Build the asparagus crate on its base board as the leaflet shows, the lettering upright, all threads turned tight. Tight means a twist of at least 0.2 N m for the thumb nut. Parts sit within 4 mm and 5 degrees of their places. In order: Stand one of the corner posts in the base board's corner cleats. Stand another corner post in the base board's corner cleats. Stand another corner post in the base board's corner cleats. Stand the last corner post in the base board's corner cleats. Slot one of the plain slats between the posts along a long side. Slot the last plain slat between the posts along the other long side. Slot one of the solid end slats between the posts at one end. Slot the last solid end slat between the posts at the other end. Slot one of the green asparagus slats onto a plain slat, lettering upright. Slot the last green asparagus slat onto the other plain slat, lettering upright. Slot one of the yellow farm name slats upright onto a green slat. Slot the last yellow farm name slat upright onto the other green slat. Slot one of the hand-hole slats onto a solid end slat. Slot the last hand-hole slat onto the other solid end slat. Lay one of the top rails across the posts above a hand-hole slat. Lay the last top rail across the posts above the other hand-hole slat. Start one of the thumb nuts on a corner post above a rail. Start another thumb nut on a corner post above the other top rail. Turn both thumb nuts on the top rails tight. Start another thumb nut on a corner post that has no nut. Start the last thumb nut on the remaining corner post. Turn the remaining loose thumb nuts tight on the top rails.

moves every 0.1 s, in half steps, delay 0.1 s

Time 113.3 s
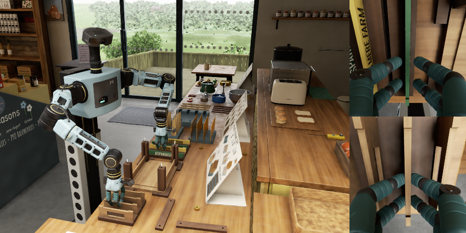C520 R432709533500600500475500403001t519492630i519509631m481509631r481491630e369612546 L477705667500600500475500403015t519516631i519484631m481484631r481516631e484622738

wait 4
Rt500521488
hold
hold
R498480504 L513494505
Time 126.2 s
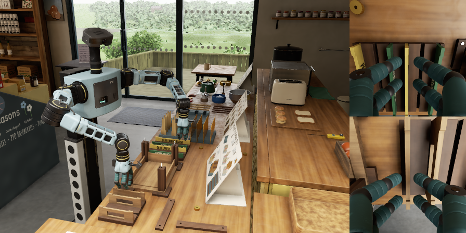C520 R438700556500600500475500403015t519484631i519516631m481516631r481485631e372607547 L510694678500600500475500403015t519516631i519484631m481484631r481516631e482616746

R498520501
R498530501
R498534501
R498534501
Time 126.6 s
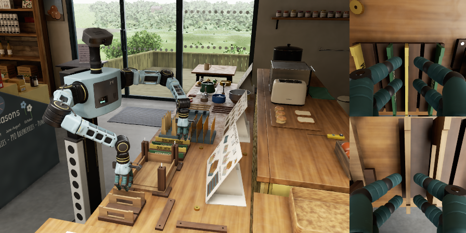C520 R438704556500600500475500403015t519484631i519516631m481516631r481485631e373608547 L510694678500600500475500403015t519516631i519484631m481484631r481516631e482616746

R498530501
R498520501
R498510501
hold
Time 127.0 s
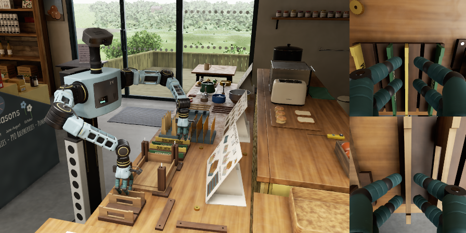C520 R438708556500600500475500403015t519484631i519516631m481516631r481485631e375611547 L510694678500600500475500403015t519516631i519484631m481484631r481516631e482616746

Rt500504500i500495500m500495500r500504500
hold
Rt500504500i500495500m500495500
Rt500504500i500495500m500495500r500504500
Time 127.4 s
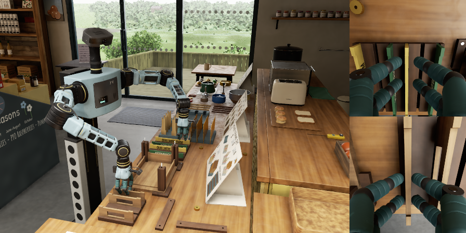C520 R438709556500600500475500403008t519488631i519512631m481512631r481487631e375611547 L510694678500600500475500403015t519516631i519484631m481484631r481516631e482616746

Rt500504500i500495500m500495500r500504500
Rt500499500i500499500m500499500
Rt500508497i500487494m500487494r500511495
Rt500516491i500475485m500474485r500524486
Rt500523486i500466476m500466476r500532478
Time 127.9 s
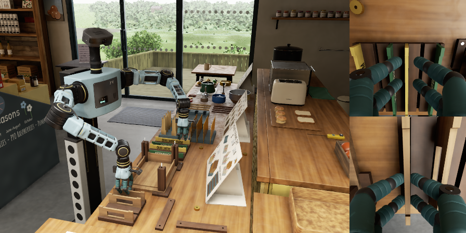C520 R438709556500600500475500403003t519490631i519509631m481509631r481490631e375611547 L510694678500600500475500403015t519516631i519484631m481484631r481516631e482616746

Rt500522487i500467477m500467477
Rt500521488
Ri500468478
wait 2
R498482501 L485504496
R499462503 L466510489
